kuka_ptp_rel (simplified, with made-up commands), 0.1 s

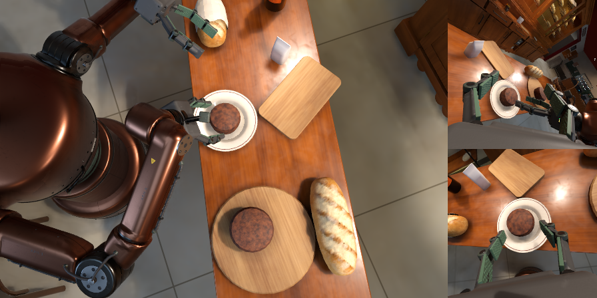R joints 109 20 -49 86 -107 86 42, 573 253 104, 31 47 -83, 72 -68 -12, 88. L joints 18 70 68 132 -94 93 60, 491 399 237, 92 -13 -36, 11 -82 57, 114. Torso joints 146. Camera 729 3 999, -10 21 -97, 91 42 0

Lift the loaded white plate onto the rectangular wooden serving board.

R: PTP_REL {A1 -2.39, A2 1.15, A3 1.71, A4 -0.44, A5 2.46, A6 -0.15, A7 2.21}
R: GRIP(52.5)
L: PTP_REL {A1 -0.75, A2 1.63, A3 -1.97, A4 -0.20, A5 1.73, A6 1.09, A7 6.45}
L: GRIP(78.5)
